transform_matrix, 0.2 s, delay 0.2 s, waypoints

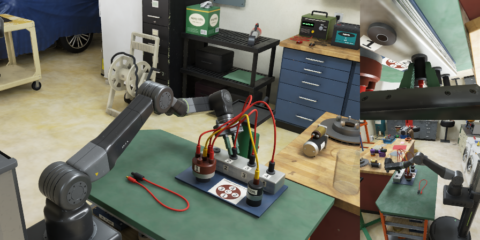R 737 -189 95, -31 -55 -78, 87 -50 0, 20. Base. Camera -504 -879 904, 71 56 -43, 63 -78 2
matrix: 0.384 0.869 -0.313 0.737 0.675 -0.495 -0.547 -0.189 -0.630 -0.002 -0.777 0.095; gripper: 0.020
base: 0.000 0.000 0.000

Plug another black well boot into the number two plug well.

matrix: 0.382 0.868 -0.317 0.736 0.675 -0.497 -0.546 -0.189 -0.631 -0.006 -0.776 0.097; gripper: 0.031
base: 0.000 0.000 0.001
